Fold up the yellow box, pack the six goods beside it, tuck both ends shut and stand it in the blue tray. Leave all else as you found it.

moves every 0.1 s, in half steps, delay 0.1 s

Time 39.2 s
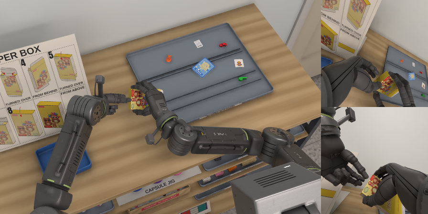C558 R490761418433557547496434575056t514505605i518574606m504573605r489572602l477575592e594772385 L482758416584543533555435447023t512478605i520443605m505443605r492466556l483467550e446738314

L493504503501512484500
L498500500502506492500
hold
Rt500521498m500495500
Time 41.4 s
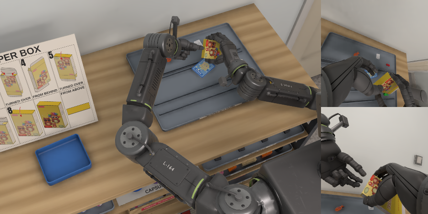C558 R549761468439557555505434575056t512505604i518574606m503574605r489573602l477575592e646772422 L539758467592536516537431438033t512483605i520438606m505437605r492466556l483467550e492741370

hold
L497498495
hold
hold
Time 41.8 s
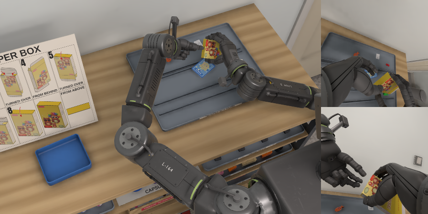C558 R548761467440557555505434575056t512505604i518574606m503574605r489573602l477575592e647772422 L538758467592535516537431438033t512483605i520438606m505437605r492466556l483467550e494741371

hold
hold
hold
L450482486t501502500i500498500m500498500
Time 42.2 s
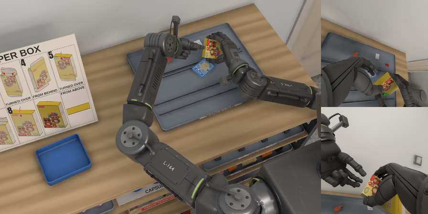C558 R549761468440557555505434575056t512505604i518574606m503574605r489573602l477575592e647772422 L539758467592535516537431438033t512483605i520438606m505437605r492466556l483467550e494741371

R495498493500498500500 L403468475501502504500t501508500i500492500m500493500
R459490469496484501500 L382468456504510523500t500513500i500487500m500487500
R418482439489470502500e454490507 L396482439506520544500t500517500i500484500m500484500
R388476419485458503500e435484510 L415496426509526559500t500518499i500483499m500483500e453450448
